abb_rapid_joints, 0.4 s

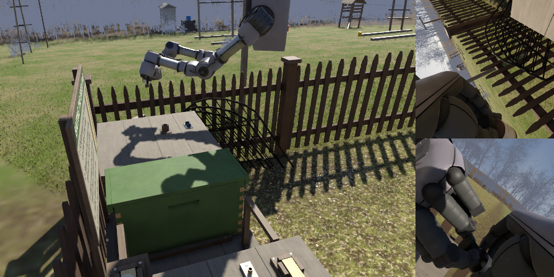R joints 39 -15 64 25 -55 -41, 713 -19 242, 29 27 -92, 70 59 39, 26, tips 16 24 125, 22 65 125, 5 66 124, -12 43 55, -28 40 51. L joints 43 -7 59 59 -81 -157, 684 4 253, 73 -57 -37, 66 73 16, 14, tips 16 -32 124, 22 -62 125, 5 -61 125, -12 -43 56, -28 -40 51. Torso joints 606. Base. Camera -51 1675 783, 20 -86 -47, -98 -22 -1
T_ROB_R: MoveAbsJ [39.3,-14.5,64.3,25.4,-55.3,-41.1], vmax, fine, tool0;
T_ROB_R: g_MoveTo 26.0;
T_ROB_R: Set_thumb [15.9,24.4,124.5];
T_ROB_R: Set_index [22.1,65.3,124.9];
T_ROB_R: Set_middle [5.0,65.6,123.7];
T_ROB_R: Set_ring [-11.8,42.7,55.3];
T_ROB_R: Set_little [-27.7,40.0,51.0];
T_ROB_L: MoveAbsJ [42.6,-6.8,59.2,58.6,-81.2,-156.7], vmax, fine, tool0;
T_ROB_L: g_MoveTo 14.2;
T_ROB_L: Set_thumb [16.1,-32.0,124.0];
T_ROB_L: Set_index [21.8,-61.6,124.8];
T_ROB_L: Set_middle [5.0,-60.7,125.3];
T_ROB_L: Set_ring [-11.8,-43.2,55.8];
T_ROB_L: Set_little [-27.8,-40.3,51.0];
Set_torso [605.5];
Set_base [0.0,0.0,0.0];

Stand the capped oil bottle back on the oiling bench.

T_ROB_R: MoveAbsJ [42.1,-15.0,61.1,22.7,-58.0,-40.6], vmax, fine, tool0;
T_ROB_R: g_MoveTo 10.8;
T_ROB_R: Set_thumb [20.6,63.1,108.2];
T_ROB_R: Set_index [21.1,47.6,118.9];
T_ROB_R: Set_middle [5.0,48.8,117.8];
T_ROB_R: Set_ring [-11.7,42.7,55.3];
T_ROB_R: Set_little [-27.5,40.0,50.9];
T_ROB_L: MoveAbsJ [43.2,-8.8,60.2,50.7,-83.5,-162.4], vmax, fine, tool0;
T_ROB_L: g_MoveTo 0.5;
T_ROB_L: Set_thumb [18.2,-68.2,106.9];
T_ROB_L: Set_index [20.7,-44.3,117.8];
T_ROB_L: Set_middle [5.0,-42.3,115.6];
T_ROB_L: Set_ring [-11.7,-43.3,55.9];
T_ROB_L: Set_little [-27.6,-40.4,51.0];
